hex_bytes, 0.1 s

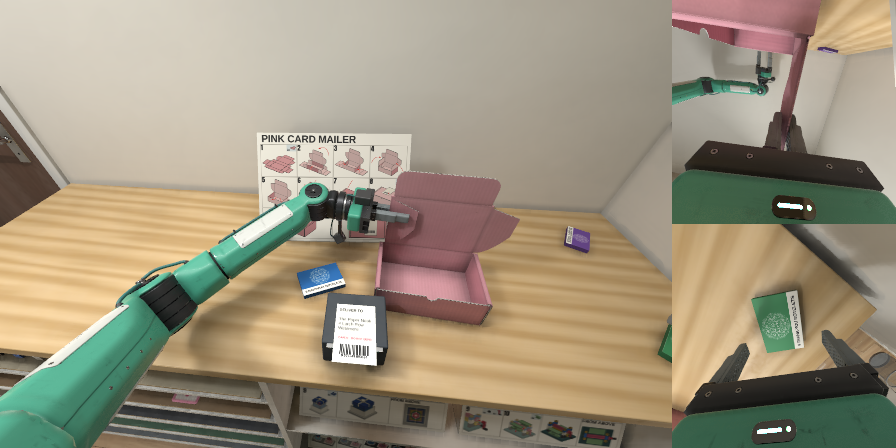R 700 488 247, -1 100 -1, 62 0 -79, 108. L 153 387 492, 98 3 -21, 21 -4 98, 8. Base. Camera 555, 0 64 77, 100 0 0

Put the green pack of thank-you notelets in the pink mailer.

8297EB89F800800800051800800800800800800FFD800800800
